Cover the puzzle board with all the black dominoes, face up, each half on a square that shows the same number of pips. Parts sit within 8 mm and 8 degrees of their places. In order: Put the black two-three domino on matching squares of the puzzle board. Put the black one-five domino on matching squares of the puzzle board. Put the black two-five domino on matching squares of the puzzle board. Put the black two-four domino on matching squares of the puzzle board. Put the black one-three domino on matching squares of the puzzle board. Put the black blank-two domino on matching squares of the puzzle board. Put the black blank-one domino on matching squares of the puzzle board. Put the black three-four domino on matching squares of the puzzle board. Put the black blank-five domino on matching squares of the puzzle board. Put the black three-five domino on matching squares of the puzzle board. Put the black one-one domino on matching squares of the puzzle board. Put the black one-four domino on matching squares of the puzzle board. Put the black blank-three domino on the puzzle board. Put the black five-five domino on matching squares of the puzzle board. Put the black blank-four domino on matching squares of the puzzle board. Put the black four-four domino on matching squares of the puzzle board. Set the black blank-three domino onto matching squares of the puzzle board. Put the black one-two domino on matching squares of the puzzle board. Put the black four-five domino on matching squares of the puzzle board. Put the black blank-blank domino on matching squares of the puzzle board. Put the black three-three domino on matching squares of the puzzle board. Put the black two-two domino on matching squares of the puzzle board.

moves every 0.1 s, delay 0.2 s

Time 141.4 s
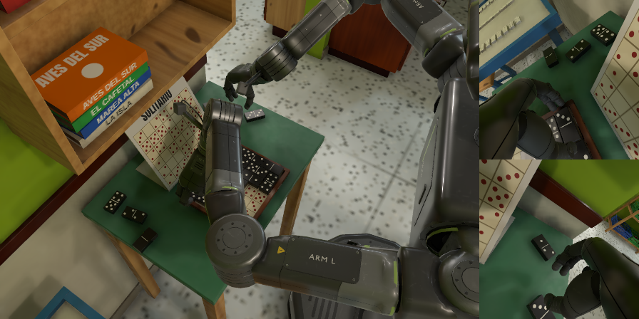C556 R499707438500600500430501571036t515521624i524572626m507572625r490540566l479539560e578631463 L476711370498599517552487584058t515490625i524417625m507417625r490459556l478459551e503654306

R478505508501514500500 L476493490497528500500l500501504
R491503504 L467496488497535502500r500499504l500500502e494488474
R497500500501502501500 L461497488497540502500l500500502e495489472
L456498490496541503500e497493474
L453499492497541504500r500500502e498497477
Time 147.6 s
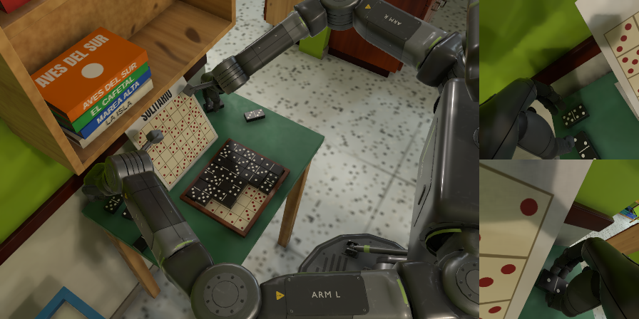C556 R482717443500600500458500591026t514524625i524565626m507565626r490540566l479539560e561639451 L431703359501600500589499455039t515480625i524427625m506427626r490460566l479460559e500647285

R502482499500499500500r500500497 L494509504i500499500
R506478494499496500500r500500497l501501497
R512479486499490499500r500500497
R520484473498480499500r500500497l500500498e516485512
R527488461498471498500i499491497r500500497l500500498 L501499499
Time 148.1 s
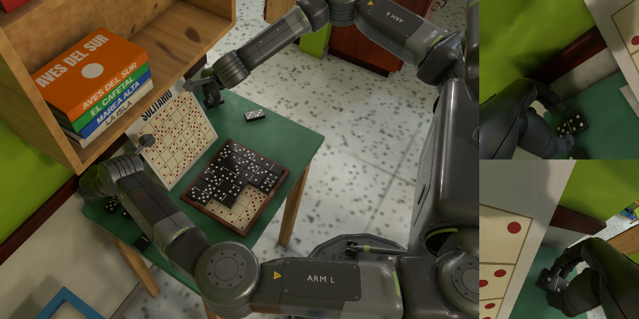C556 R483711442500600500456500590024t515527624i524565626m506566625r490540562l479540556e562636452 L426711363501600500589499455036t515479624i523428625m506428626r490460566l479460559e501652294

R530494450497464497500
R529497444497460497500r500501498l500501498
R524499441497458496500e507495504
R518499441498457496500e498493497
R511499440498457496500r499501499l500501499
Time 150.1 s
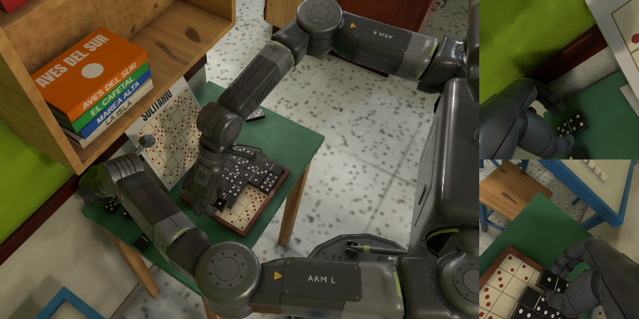C556 R488707357512598518448522417023t515527624i524564626m506565625r490543556l478542551e544637426 L426711363501600501589500455036t515479624i523428625m506428626r490460566l479460559e501652294

R504511499500505500500 L501509500499500501500
R503512499 L501512500
R502509500 L501510500
R500506501 L502507499
R500504502 L502505500
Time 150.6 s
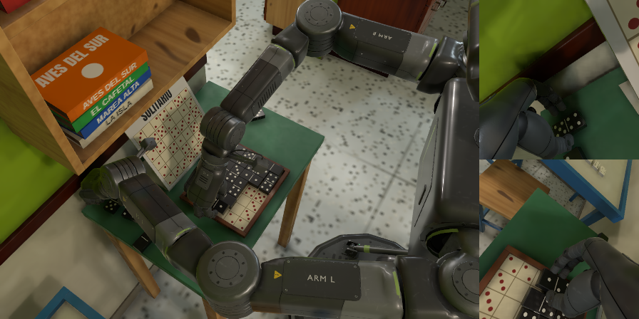C556 R489711357513598518444522420023t515527624i524564626m506565625r490543556l478542551e544638426 L425714363500600500589500455036t515479624i523428625m506428626r490460566l479460559e501654295

R499502502
R499501502
hold
hold
Rt501511497i499494498m500496498 Lt500497500i500501501m500504500
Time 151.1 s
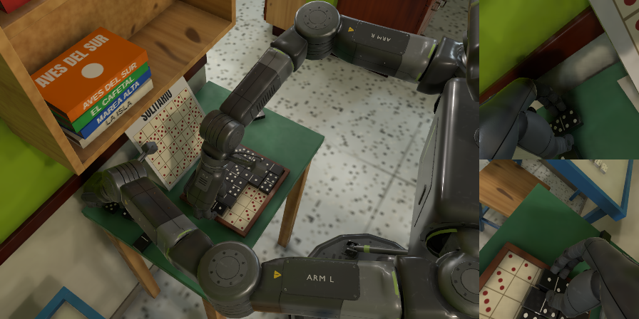C556 R488713358513598518444522420023t515526624i524564626m506565625r490543556l478542551e544640426 L425717362500600500589500455036t515479624i523428625m506428626r490460566l479460559e502655295

R501498501t500504499i500498499m500499499 Lt500495500i500504501m500506500
Rt500499500i500501500m500501500 Lt500495500m500506500
R501496501t500499500i500501500m500501500 Lt500495500i500507500m500506500
R501492500t500498500i500502500m500502500 Lt500498500i500507500m500503500
R501488501500501501500t500498500i500502500m500502500 Lt500501499i500507499m500501499
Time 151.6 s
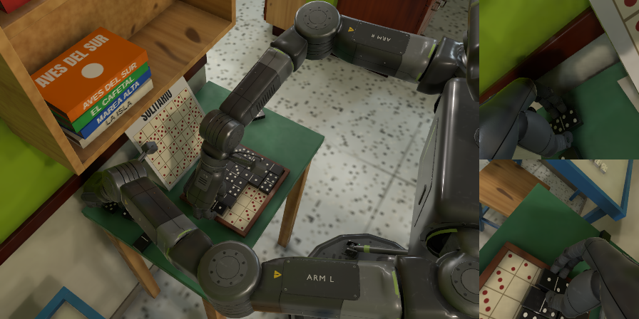C556 R488713358513598518444522420026t515525624i524565625m506567625r490543556l478542551e544640426 L425717363500600500589500455027t515474625i523431626m506433626r490460566l479460559e502655296

R503487506500505501500t500496500i500506500m500505500r500499501l500499501 Lt500495499i500502499m500503499
R506488514499510501500t500497500r500499502l500500503e507486513 L502497500t501488497i500503498m500505498r500500498l500500499
R510491528498520501500i499504500r500498506l500499504 L502490500t502482496i499505498m500507497r500500497l500500497
R514493542498530502500r500499504l501497504 L502481500i499507498m500508497r500500497
R518496552498538503500r500497504l501498504 L507477500500497500500r500500497l501499498e497485495
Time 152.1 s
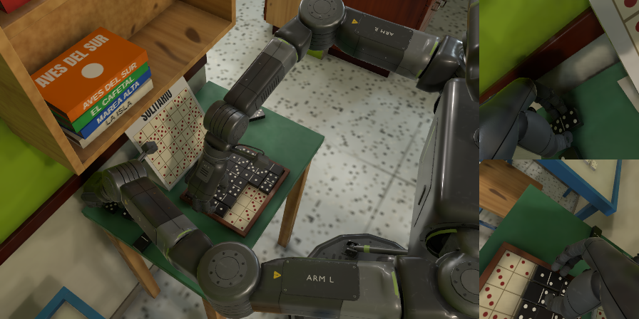C556 R489708362513598516436520426036t515521624i524571625m506572625r490542558l478541553e545636429 L426717363500600500589500455024t515474624i524435625m506435626r490460565l479460558e502655295

R520498556498541504500r500498503l501499504 L516479501499493499500r500500497l501499498
R521499558498543504500r500499503 L529484501499487497500r500500497l501499498
R521499560499545504500e533496533 L541489502499481496500r500500497l500500498
R521499560500545504500r500500502e530499527 L551494502499475495500
R521499558501544504500r500501502e527500522 L556497503499472494500r500499497l500500498
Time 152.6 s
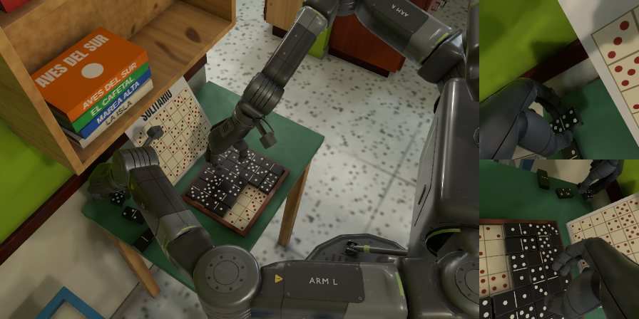C556 R498707388513599502402513483037t515521624i523572626m506572625r490539564l479539559e560627448 L434708363502600499594497467023t515473624i524435625m506435625r490460560l479459554e500649291

R521499558501544503500e524503518 L559499503499470494500
R521499558502545503500e522503516 L560500503499470493500
R521497558503544503500e519503513 L560500502500471493500r500499499l500499499
R520495557503544503500e517500510 L560499502501471493500
R519494552503541502500e513499507 L560500502501471494500
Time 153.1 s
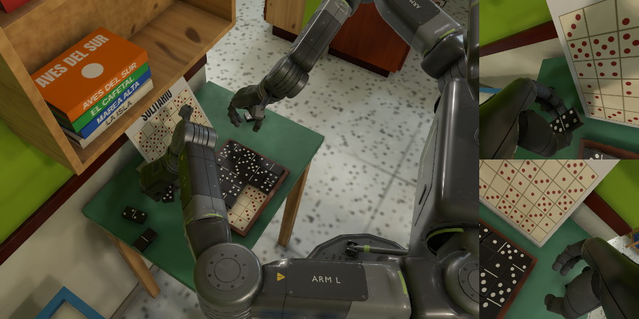C556 R508707418504600496418506557037t515521624i523572626m506572625r490540566l479539559e575627460 L462707365512599502598488516023t515473624i524435625m506435625r490459557l479459552e500645290

R517494545504536501500 L559499502502470494500r499499499
R513497533503526499500 L560502501502470494500e502505516
R507497520502516499500 L559500501503471494500e502492517
R503498509501508499500 L556500501503474495500e502486516
R502499502 L549501500503476495500e502486514
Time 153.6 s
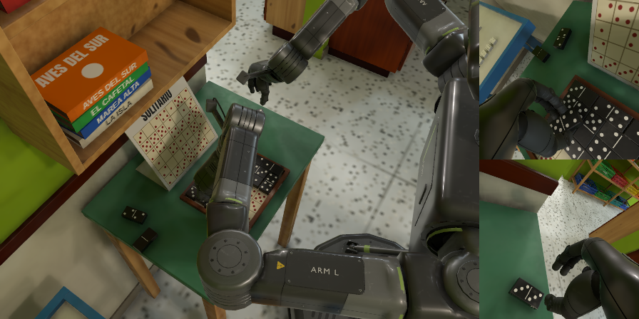C556 R515705441499600499464501593037t515521624i523572626m506572625r490540566l479539559e582628465 L492707367516598514576478561023t515473624i524435625m506435625r490458556l478458551e501647296

L536501500502482496500e501491510
L523500500502489497500
L512500500501495498500
hold
hold
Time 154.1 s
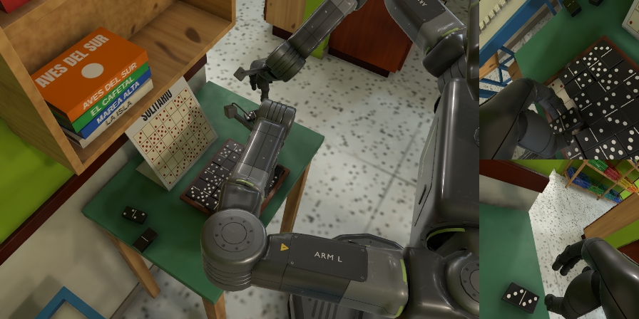C556 R516705443500600500468500595037t515521624i523572626m506572625r490540566l479539559e582628465 L511708368515596524552472581023t515473624i524435625m506435625r490458556l478458551e501642302

hold
hold
hold
L500500499
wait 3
L501504498
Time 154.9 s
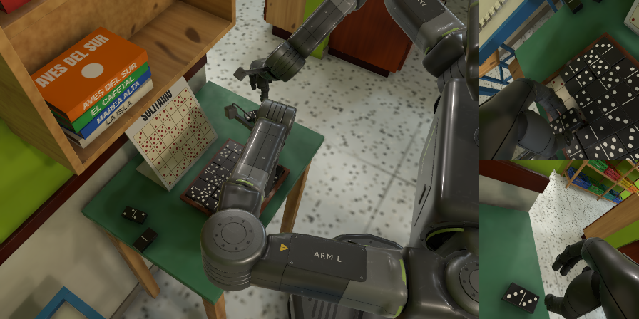C556 R516705443500600500468500595037t515521624i523572626m506572625r490540566l479539559e582628465 L511708368516596524551471581023t515473624i524435625m506435625r490458556l478458551e501643302

L501509497501501500500
L500511497
L500508498
L499505500
L500503501
L500502502
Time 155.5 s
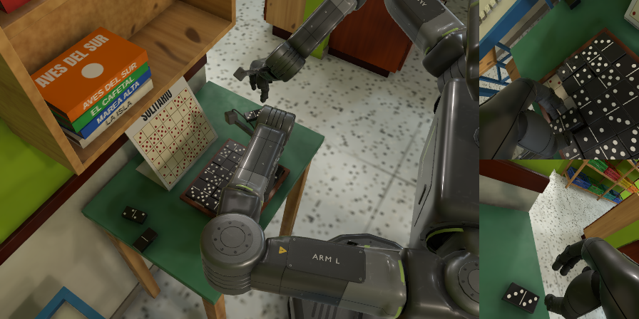C556 R516705443500600500468500595037t515521624i523572626m506572625r490540566l479539559e582628465 L511712367516596525552471580023t515473624i524435625m506435625r490458556l478458551e501645302

L501502502
L501501501
L501501500500500501500
hold
hold
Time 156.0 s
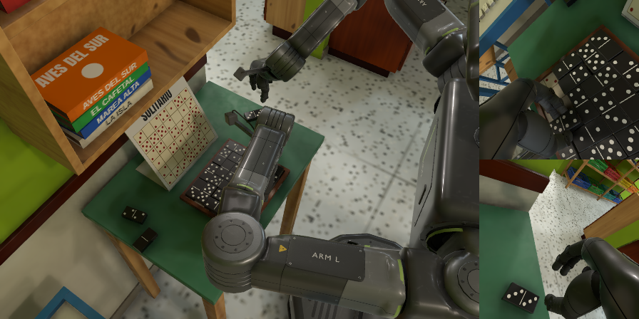C556 R516705443500600500468500595037t515521624i523572626m506572625r490540566l479539559e582628465 L511714368516596524552471580023t515473624i524435625m506435625r490458556l478458551e502646303

hold
Lt501492498i500503499m500505498
L501498500t500501500i500501500m500501500
Li500499500m500499500
L501496501t500501500i500498500m500498500
L501492500t500502500i500498500m500498500
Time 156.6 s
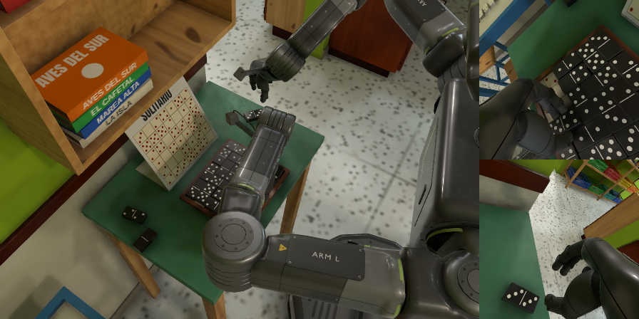C556 R516705443500600500468500595037t515521624i523572626m506572625r490540566l479539559e582628465 L511714369515596524552471580026t515475624i524434626m506434626r490458556l478458551e502646303

L500488499500501500500t500503500i500498500m500498500
L494486496499505500500t500504500i500495500m500494500r500500503l500501501
L486487492499511501500i500496500m500495500r500501504l501503503
L471489486498521503500r501503505l501502505
L458493480496530504500r500501505l500501503e496484471
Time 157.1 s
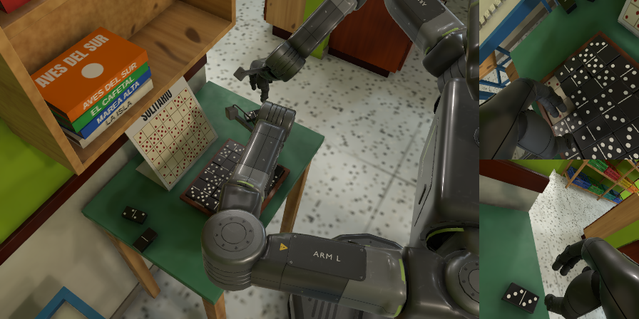C556 R516705443500600500468500595037t515521624i523572626m506572625r490540566l479539559e582628465 L510709368516596523556472578034t515478624i524429626m507429626r490458558l478459552e502644303

L448496475496538506500r500500504l500500502e497483464
L443498473496543507500r500499503l500500502e499485457
L441499471497545508500r500500502
L439499471498545508500m500501500r500500502l500500502
L440501471500545509500
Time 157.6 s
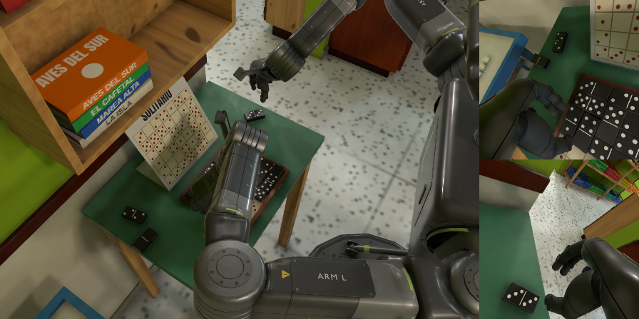C556 R516704443500600500468500595037t515521624i523572626m506572625r490540566l479539559e582628465 L486707357517598506593482533037t515479624i524428626m507427626r490459564l478461557e500637287

L441502471501545509500l501500502e509503450
L446506471503542508500e510505458
L452507475503537507500
L465506482503526505500
L478504489503516504500
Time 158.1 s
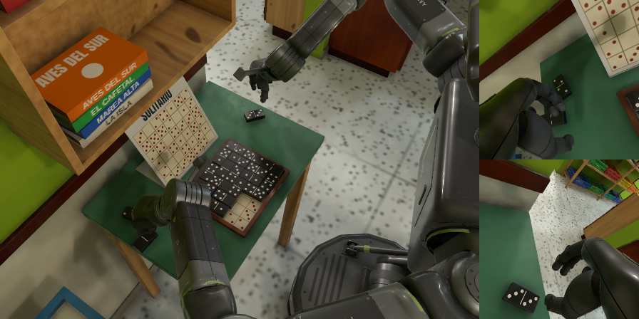C556 R516704443500600500468500595037t515521624i523572626m506572625r490540566l479539559e582628465 L456709342504600498591495459036t515479624i524428626m506428626r490460566l479461560e504637263

L489502495502508502500
L497500498
hold
hold
hold
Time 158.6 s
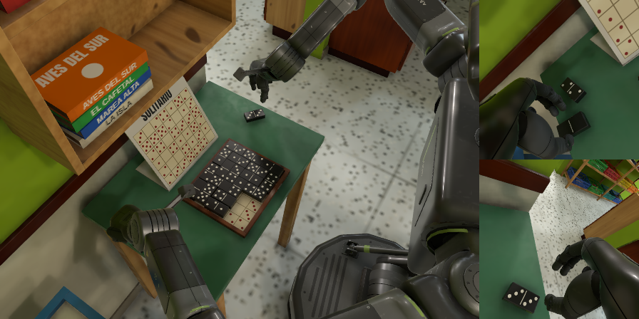C556 R516705443500600500468500595037t515521624i523572626m506572625r490540566l479539559e582628465 L448711338500600500580500441036t515479624i524428626m506428626r490460566l479461560e506640258

hold
hold
L502499500
hold
hold
L501499500
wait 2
L501504500
L501510500500501500500
L500512499
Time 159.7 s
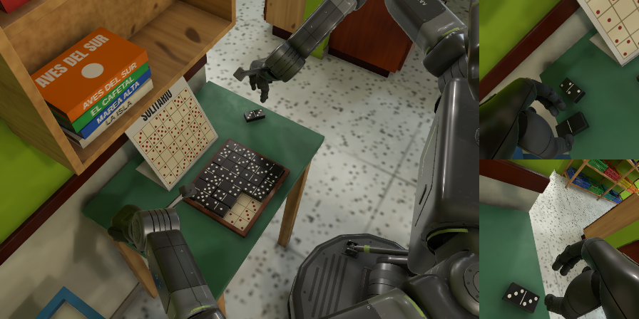C556 R516705443500600500468500595037t515521624i523572626m506572625r490540566l479539559e582628464 L448711338500600500581500441036t515479624i524428626m506428626r490460566l479461560e506640258

L500510499
L501507500
L501505500
hold
hold
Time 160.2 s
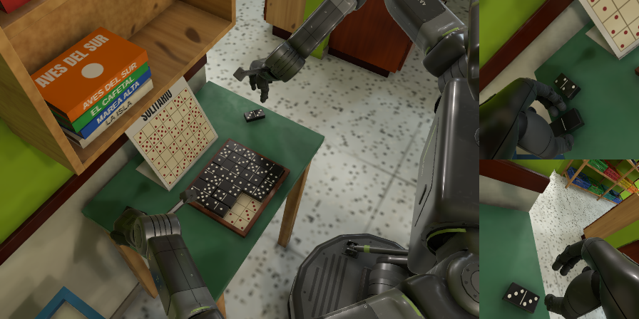C556 R516705443500600500468500595037t515521624i523572626m506572625r490540566l479539559e582628464 L448716338500600500580500440036t515479624i524428626m506428626r490460566l479461560e505642259

hold
hold
hold
L501498499
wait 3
R498504492 Lt500495500i500506500m500506500
R495509484
R493514479 Lt500495500i500506500m500506500
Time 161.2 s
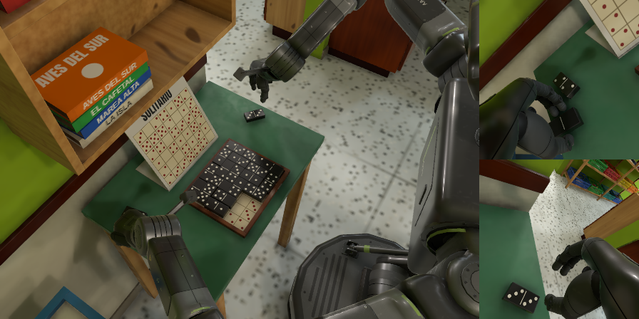C556 R516705443500600500468500595037t515521624i523572626m506572625r490540566l479539559e582628465 L448717338500600500580500440036t515479624i524428626m506428626r490460566l479461560e505643259

R493515480 Lt500496500i500506500m500506500
R496510487 Lt500501500i500504500m500501500
R499503495 Lt500495499i499503499m500503499l500500499
L501499500t501488497i499504498m499504497r500500497l500500498
L501498500t501483496i499505498m499506497l500500497
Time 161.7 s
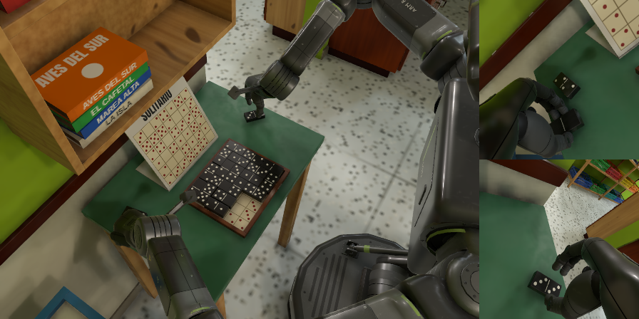C556 R512711434500600500468500595037t515521624i523572626m506572625r490540566l479539559e574631460 L448717338500600500580500440026t515476625i524436626m507435626r490460566l479461560e505643259

L500490500t501485496i499506498r500500497
L501482500i499507498m500507497r500500497l501499497
L507477502i499508498r500500497e501488497
L515479505501499501500m500507498r500500497l501499498e502488495
L527484510502499503500r500500497l500500498e503492493
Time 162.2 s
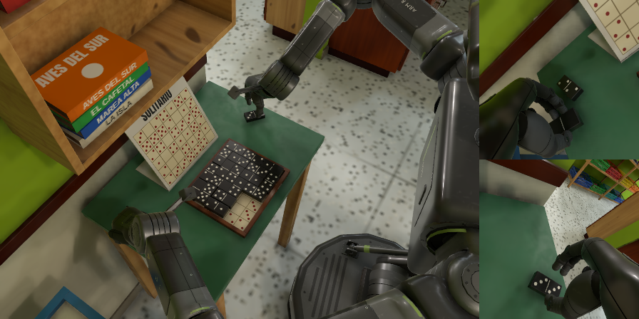C556 R512711434500600500468500595037t515521624i523572626m506572625r490540566l479539559e574631460 L448713338500600500580500440023t515473624i524435625m506435625r490460562l479460555e505641258

L538489514503499504500
L549494518504499505500i499507498r500499497l500500498
L554498520504498505500
L555499521504498505500
L556499522504498506500r499499499l500499499e495511511
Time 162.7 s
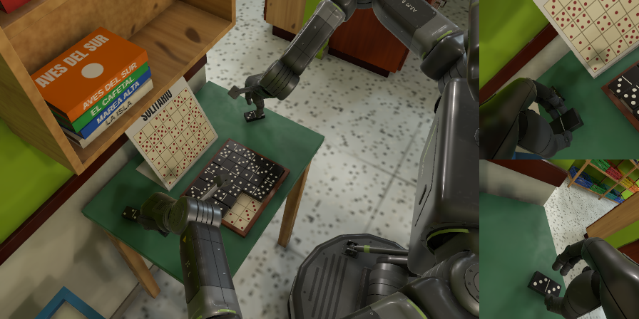C556 R513711434500600500468500595037t515521624i523572626m506572625r490540566l479539559e574631460 L465707345493600505581508442023t515474624i524435625m506435625r490459558l479460552e507639254

L556500521504498506500e493512517
L556500521504498505500e492514524
L551500520504498505500r500498499l500499499e492516528
L545501517504499505500e493515531
L534502512502499503500
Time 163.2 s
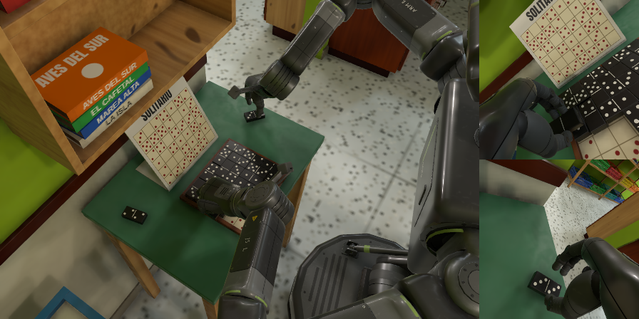C556 R513711434500600500468500595037t515521624i523572626m506572625r490540566l479539559e574631460 L492707356483598511582520446023t515474624i524435625m506435625r490458556l478459551e505645260

R501499499 L521501507501499502500
L510499504
hold
hold
hold
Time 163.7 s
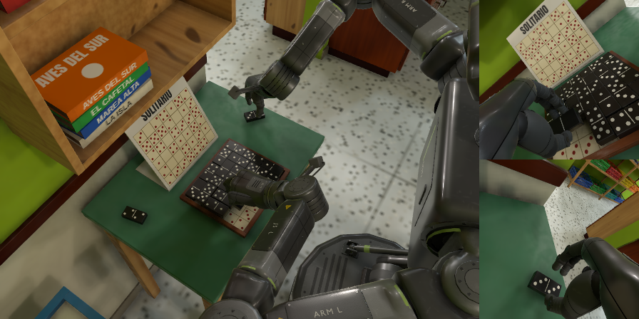C556 R513711434500600500468500595037t515521624i523572626m506572625r490540566l479539559e573631460 L505708361478597514582526448023t515474624i524435625m506435625r490456556l478458550e502651271

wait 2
R500504499501499500500 L501505498500501500500
R499509499 L501510498
R499512499500499500500 L501511498
R500510499e496503498 L501508500
R501507499 L502505501
